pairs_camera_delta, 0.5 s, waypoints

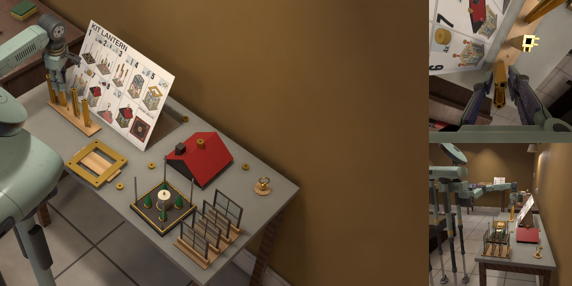R -548 -216 1958, -9 65 76, -22 73 -65, 30. Base. Camera 1504, 8 -65 -75

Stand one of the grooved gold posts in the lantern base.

position x=+0 y=+0 z=+0 rotation rx=-0.2 ry=+0.3 rz=-0.3 grip=-18
